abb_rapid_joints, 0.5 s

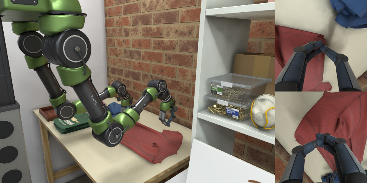R joints -6 17 102 -11 -81 -165, 612 -181 110, 0 0 -100, -98 18 0, 0, tips 0 -1 138, 12 -4 141, -12 -6 140. L joints -8 13 97 -11 -71 -163, 601 171 43, 0 0 -100, 99 16 0, 0, tips 0 5 146, 12 -5 146, -12 -5 146. Torso joints 603. Base. Camera -162 -878 587, 61 75 -27, 77 -63 0
T_ROB_R: MoveAbsJ [-6.4,17.3,102.4,-10.8,-81.1,-165.1], vmax, fine, tool0;
T_ROB_R: g_MoveTo 0.0;
T_ROB_R: Set_thumb [0.0,-0.9,138.2];
T_ROB_R: Set_index [11.5,-4.5,141.2];
T_ROB_R: Set_middle [-11.5,-5.8,140.5];
T_ROB_L: MoveAbsJ [-7.8,12.6,97.2,-11.4,-71.4,-163.3], vmax, fine, tool0;
T_ROB_L: g_MoveTo 0.0;
T_ROB_L: Set_thumb [0.0,5.1,145.9];
T_ROB_L: Set_index [11.5,-5.3,146.3];
T_ROB_L: Set_middle [-11.5,-4.6,146.2];
Set_torso [603.0];
Set_base [0.0,0.0,0.0];

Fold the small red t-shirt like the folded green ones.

T_ROB_R: MoveAbsJ [-5.9,25.9,84.4,-11.8,-71.7,-162.7], vmax, fine, tool0;
T_ROB_R: g_MoveTo 34.8;
T_ROB_R: Set_thumb [0.0,-26.4,143.9];
T_ROB_R: Set_index [11.5,24.9,147.6];
T_ROB_R: Set_middle [-11.5,24.6,147.3];
T_ROB_L: Set_thumb [0.0,-26.9,123.9];
T_ROB_L: Set_index [11.5,19.4,132.3];
T_ROB_L: Set_middle [-11.5,19.6,132.0];
Set_base [-0.1,0.2,0.0];
